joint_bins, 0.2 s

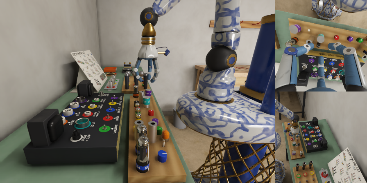R joints -15 -1 -24 131 -1 50 -80, 358 -51 170, -1 0 -100, 33 94 0, 45, tips 0 -31 147, 26 15 147, -26 15 147. Torso joints 554. Base. Camera 435 577 318, -5 -95 -32, -100 5 1

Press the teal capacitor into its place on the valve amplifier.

131 146 127 139 139 102 118 80 128 128 128 128 128 128 128 128 128 128 128 128 128
